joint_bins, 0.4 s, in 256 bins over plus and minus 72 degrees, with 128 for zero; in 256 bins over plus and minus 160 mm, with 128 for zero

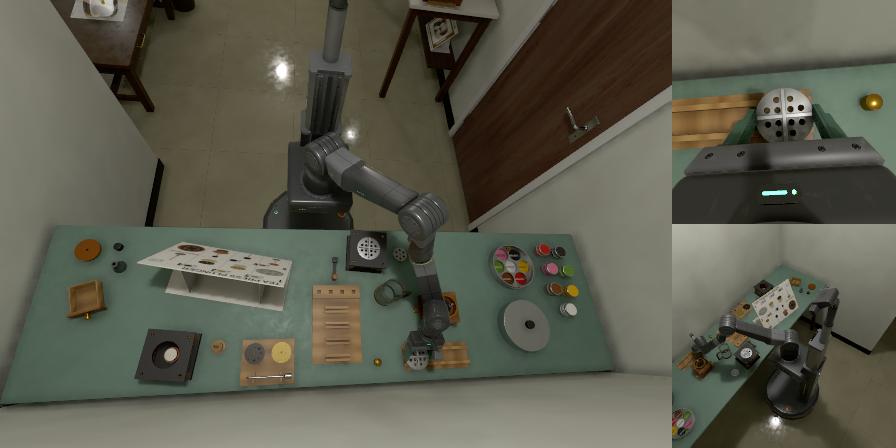R joints -36 70 64 -47 26 75, 730 345 843, 54 0 -84, 0 -100 0, 80. Torso joints 512. Base. Camera 688 -121 2003, -37 15 -92, 4 99 14

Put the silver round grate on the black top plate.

128 124 128 133 131 123 161 128 128 128 128
